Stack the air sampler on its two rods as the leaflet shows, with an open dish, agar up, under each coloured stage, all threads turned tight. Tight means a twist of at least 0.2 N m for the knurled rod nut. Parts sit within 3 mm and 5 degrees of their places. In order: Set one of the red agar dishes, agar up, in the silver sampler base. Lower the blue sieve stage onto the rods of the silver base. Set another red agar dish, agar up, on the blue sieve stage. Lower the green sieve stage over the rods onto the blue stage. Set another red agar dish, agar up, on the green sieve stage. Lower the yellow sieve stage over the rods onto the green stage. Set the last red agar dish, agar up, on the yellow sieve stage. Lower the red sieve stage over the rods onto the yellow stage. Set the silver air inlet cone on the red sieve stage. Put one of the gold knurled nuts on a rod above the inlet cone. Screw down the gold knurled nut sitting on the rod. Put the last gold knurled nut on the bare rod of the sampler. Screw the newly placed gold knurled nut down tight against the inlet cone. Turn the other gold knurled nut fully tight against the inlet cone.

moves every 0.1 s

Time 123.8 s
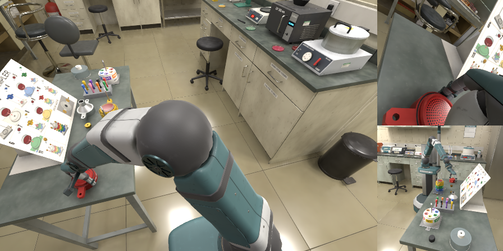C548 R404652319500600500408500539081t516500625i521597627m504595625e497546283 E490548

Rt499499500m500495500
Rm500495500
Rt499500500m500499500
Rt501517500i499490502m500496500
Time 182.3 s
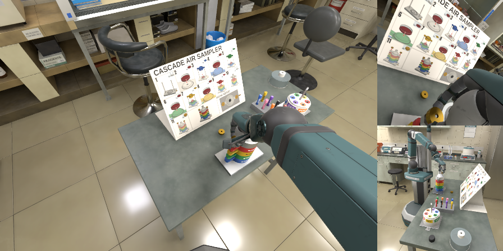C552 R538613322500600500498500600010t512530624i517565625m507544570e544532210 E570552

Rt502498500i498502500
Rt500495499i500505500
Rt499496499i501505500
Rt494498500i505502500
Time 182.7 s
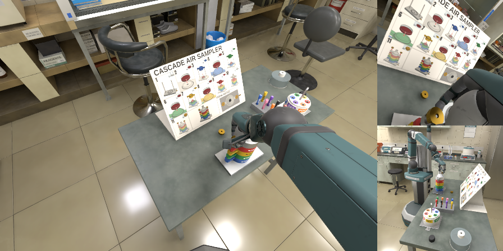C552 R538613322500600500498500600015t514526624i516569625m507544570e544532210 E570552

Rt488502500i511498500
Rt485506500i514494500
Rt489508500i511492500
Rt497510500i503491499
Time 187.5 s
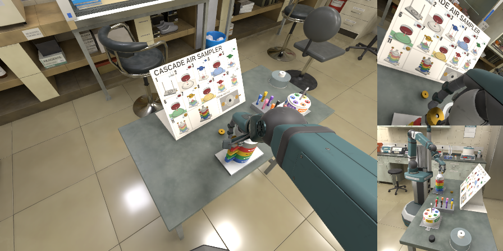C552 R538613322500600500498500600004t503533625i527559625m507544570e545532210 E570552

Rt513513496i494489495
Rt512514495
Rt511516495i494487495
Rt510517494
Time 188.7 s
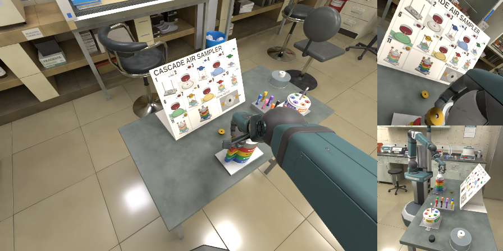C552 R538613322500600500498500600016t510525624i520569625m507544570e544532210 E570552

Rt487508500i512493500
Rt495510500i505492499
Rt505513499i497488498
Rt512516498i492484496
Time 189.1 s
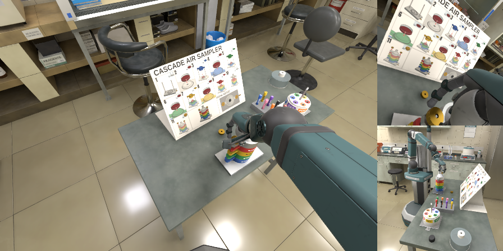C552 R538613322500600500498500600002t499535624i530559624m507544570e544532210 E570552

Rt515510499i493488497
Ri494489496
Rt514510498
Rt514512497i494489495
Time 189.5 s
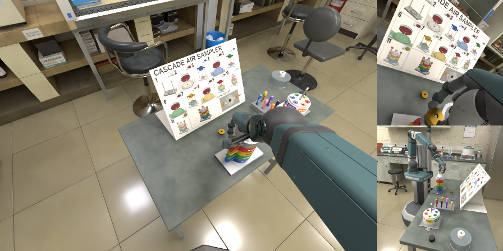C552 R538613322500600500498500600003t503534625i527560625m507544570e544532210 E570552

Rt514513496
Rt514514495i493488494
Rt514515494
Rt513516494i495486494
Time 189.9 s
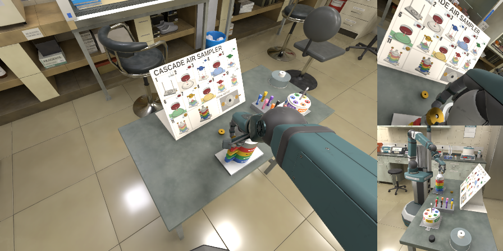C552 R538613322500600500498500600009t509530624i520564625m507544570e544532210 E570552

hold
Rt503500500i497501500
Rt501497500i499503500
Rt500496500i500505500
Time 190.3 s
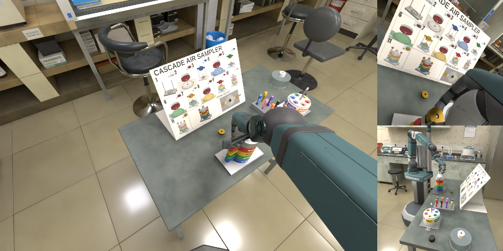C552 R538613322500600500498500600013t514528624i515567625m507544570e544532210 E570552

Rt497497500i502503500
Rt492499500i508500500
Rt487504500i513496500
Rt486507500i513493500
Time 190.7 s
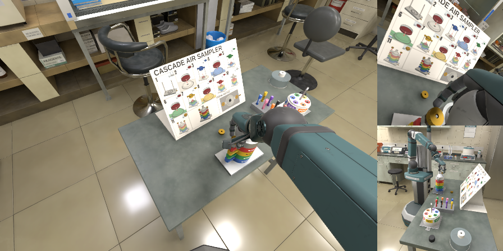C552 R538613322500600500498500600015t507526624i523568625m507544570e544532210 E570552

Rt492509499i508492499
Rt501511499i499490498
Rt510515498i494486496
Rt512515497i492485495
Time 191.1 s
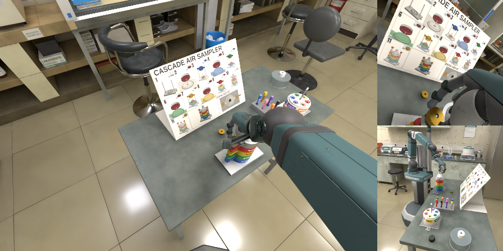C552 R538613322500600500498500600001t500535624i529558624m507544570e544532210 E570552

R500500500t514510499i494489497
hold
Rt514510498i494489496
Rt514512497i494489495
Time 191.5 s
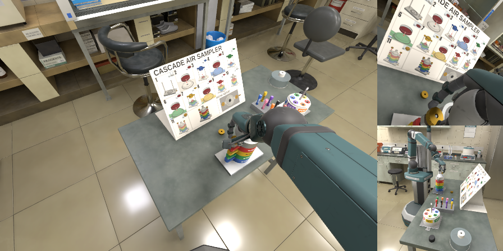C552 R538613322500600500498500600004t503533625i526560625m507544570e544532210 E570552

Rt514513495i494488494
Rt514515495i494487494
Rt513516494
Rt512517494i496485495
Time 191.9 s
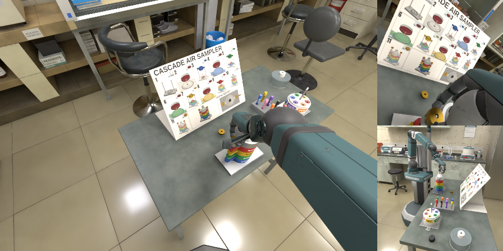C552 R538613322500600500498500600009t510530624i519564625m507544570e544532210 E570552

hold
Rt503499500i498502500
Rt500496500i499505500
Rt499496500i501505500
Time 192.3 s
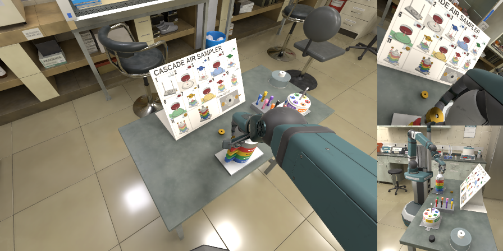C552 R538613322500600500498500600012t515528624i515566625m507544570e544532210 E570552

Rt494498500i506502500
Rt488502500i511498500
Rt485506500i514494500
Rt488508499i510492499
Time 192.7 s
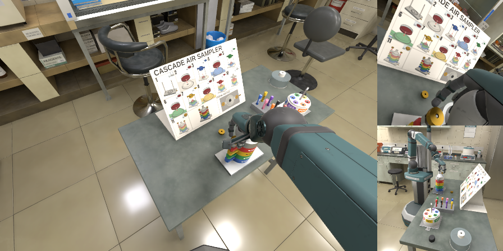C552 R538613322500600500498500600013t503528625i526567625m507544570e544532210 E570552

Rt497510499i503491499
Rt507513499i495487497
Rt512515498i492485496
Rt515510499i494489496
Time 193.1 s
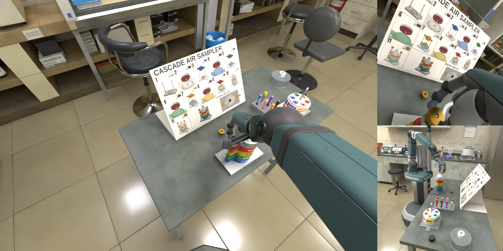C552 R538613322500600500498500600001t500536624i528558625m507544570e544532210 E570552

hold
Rt515510498i495489496
Rt514512497i494489495
Rt514513496i493488495
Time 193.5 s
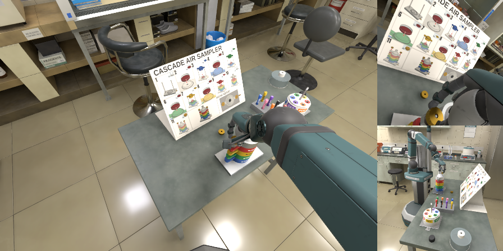C552 R538613322500600500498500600005t504533625i526560625m507544570e544532210 E570552

Rt514514495
Rt513515494i495486494
Rt512517494i496486494
hold
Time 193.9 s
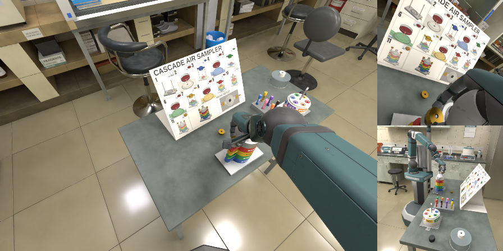C552 R538613322500600500498500600009t511530624i519564625m507544570e544532210 E570552

Rt503499500i496502500
Rt501496500i498504500
Rt500495499i499505500
Rt497497500i503503500
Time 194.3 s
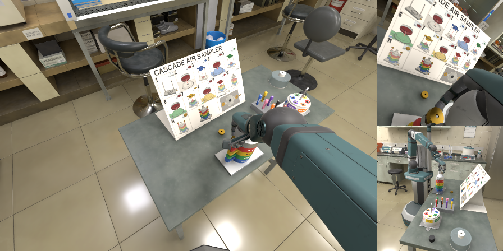C552 R538613322500600500498500600015t514526624i515568625m507544570e544532210 E570552

Rt491500500i509500500
Rt486505500i513495500
Rt486508500i513493500
Rt494509499i507492499
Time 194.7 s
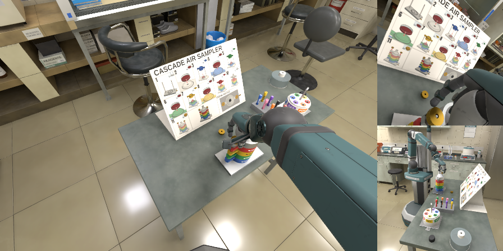C552 R538613322500600500498500600011t500529624i528565625m507544570e544532210 E570552

Rt504512499i499489498
Rt512515498i493485496
Rt512515497i492485495
R500500500t514510499i494489496
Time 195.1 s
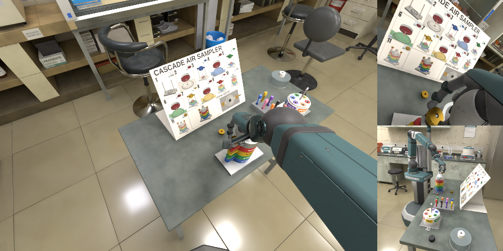C552 R538613322500600500498500600001t500536624i528558625m507544570e544532210 E570552

Ri494490496
Rt515511498
Rt515512496i494489495
Rt514514495i493488494
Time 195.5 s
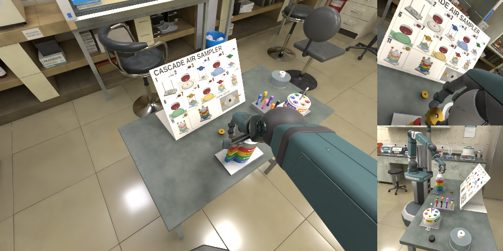C552 R538613322500600500498500600005t505532625i525561625m507544570e544532210 E570552

Rt514515494
Ri495486494
Rt510517494
Ri499484495
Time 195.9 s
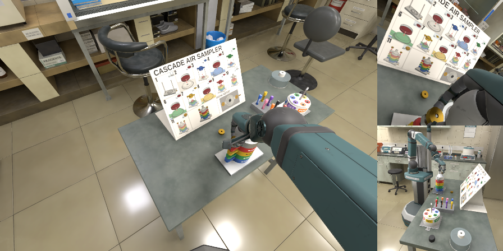C552 R538613322500600500498500600010t513530624i516565625m507544570e544532210 E570552

Rt501498499i499503500
Rt500495499i500505500
Rt498496500i502505500
R500500500t493498500i507502500
